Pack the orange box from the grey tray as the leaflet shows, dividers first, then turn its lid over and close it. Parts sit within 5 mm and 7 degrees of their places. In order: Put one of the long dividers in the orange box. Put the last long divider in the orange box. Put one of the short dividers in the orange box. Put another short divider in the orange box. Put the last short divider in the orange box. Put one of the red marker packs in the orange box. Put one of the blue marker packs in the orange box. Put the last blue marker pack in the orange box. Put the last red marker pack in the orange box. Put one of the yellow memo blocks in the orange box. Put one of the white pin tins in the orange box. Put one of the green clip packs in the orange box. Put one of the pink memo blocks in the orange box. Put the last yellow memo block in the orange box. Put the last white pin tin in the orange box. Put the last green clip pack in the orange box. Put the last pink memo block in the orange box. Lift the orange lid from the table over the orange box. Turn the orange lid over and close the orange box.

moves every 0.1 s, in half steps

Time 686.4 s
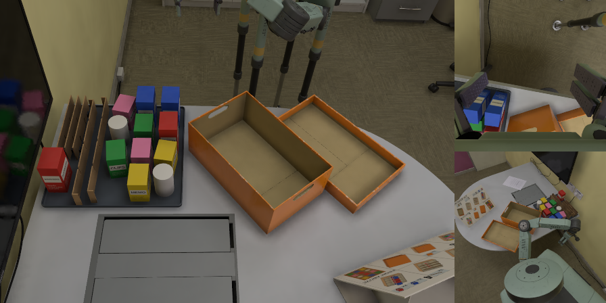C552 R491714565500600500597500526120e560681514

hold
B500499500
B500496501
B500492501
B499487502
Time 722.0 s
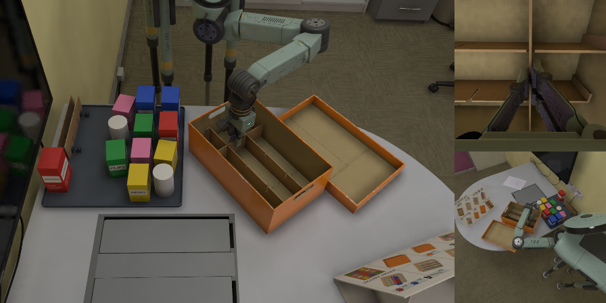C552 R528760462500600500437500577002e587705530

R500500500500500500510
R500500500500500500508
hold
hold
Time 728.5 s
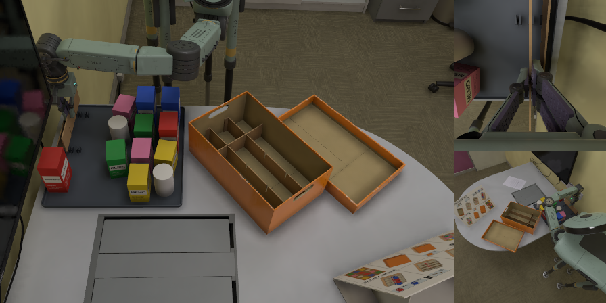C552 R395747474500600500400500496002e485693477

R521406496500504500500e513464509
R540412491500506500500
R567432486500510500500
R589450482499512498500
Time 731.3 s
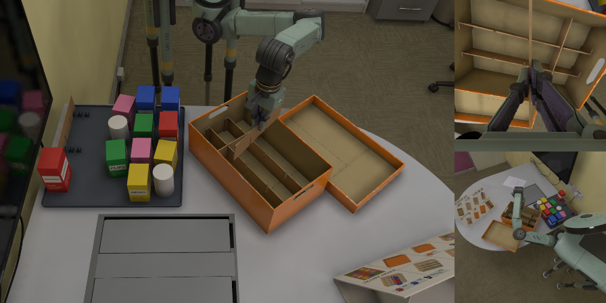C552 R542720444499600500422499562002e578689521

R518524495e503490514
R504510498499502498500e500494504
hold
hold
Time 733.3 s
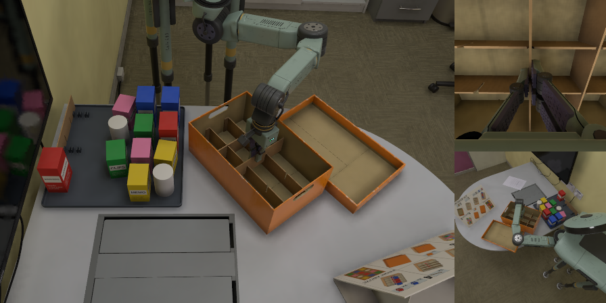C552 R543756443500600500437500577002e584704523

R500530500
R500528500
R500518500
hold
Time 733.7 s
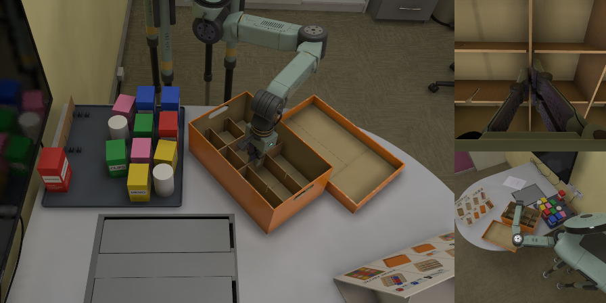C552 R543760443500600500437500577002e585707523

hold
R500500500500500500510
R500500500500500500508
hold
hold
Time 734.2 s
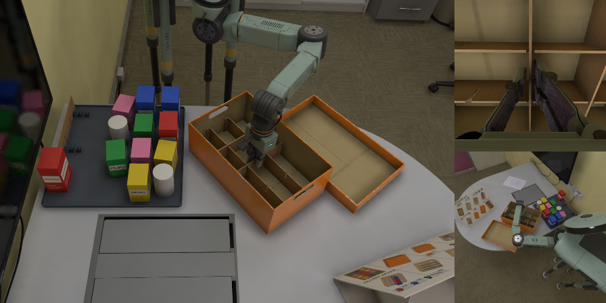C552 R543761443500600500437500577014e585707523

R500494500
R500472500
R498446501
R491426505500498500500
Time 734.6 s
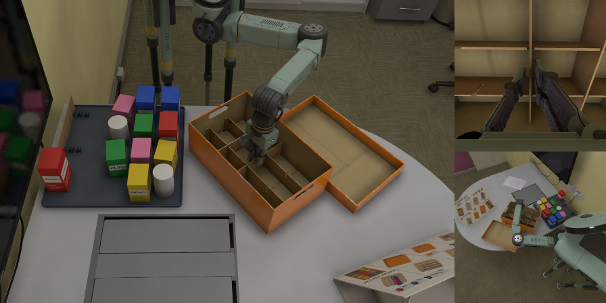C552 R543757443500600500437500577014e584704523

R479420511500496500500
R450430525500492500500
R424446536500488500500
R406458545500484500500
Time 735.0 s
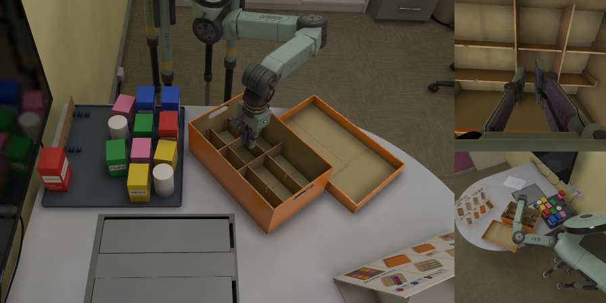C552 R533740448500600499432501574014e582695523

R403466547501482502500
R401468548501482502500
R399470549503482501500
R398472547503482501500
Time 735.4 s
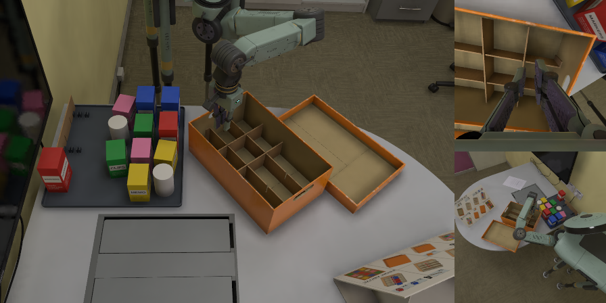C552 R513733458501600499424501565014e577687520

R397476544501480502500
R394486534501480502500e459484449
R388496523501480502500e450504429
R384504514501480502500e440514416
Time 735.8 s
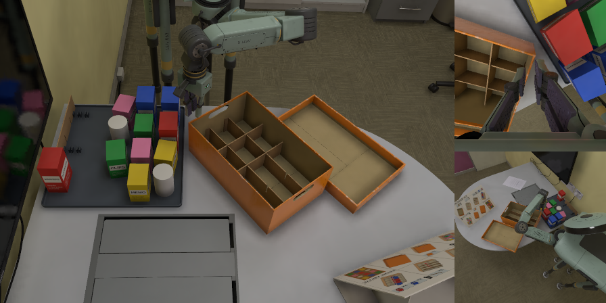C552 R491730465500600500415500553014e568683510

R386508511500482500500e432510420
R386510511500482500500e424502426
R388510510501480502500e419512429
R384510510501480502500e410508433
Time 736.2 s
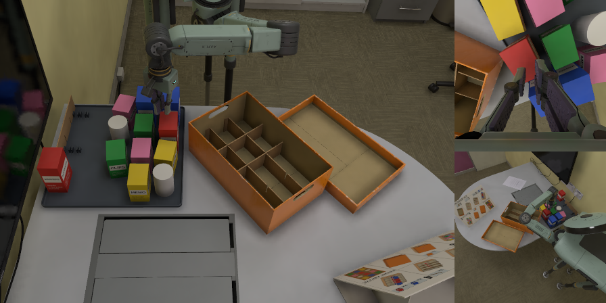C552 R470732467501600500409501542014e552684494

R386510509499482503500e408494448
R386510511498482501500e405502450
R388510510498480501500e401516451
R387510508501480502500e397510460
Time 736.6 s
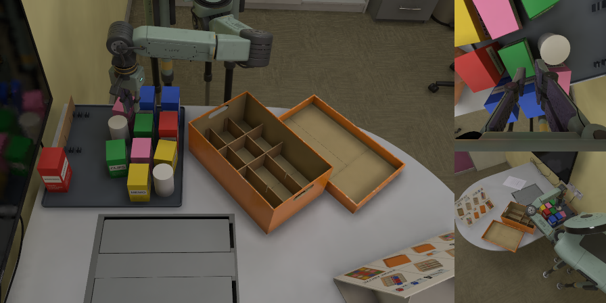C552 R444734470501600500404501528014e532685483

R384510510501480502500e394496473
R386510511498482501500e394492482
R386510509498482501500e391496488
R387510508498482501500e394500495
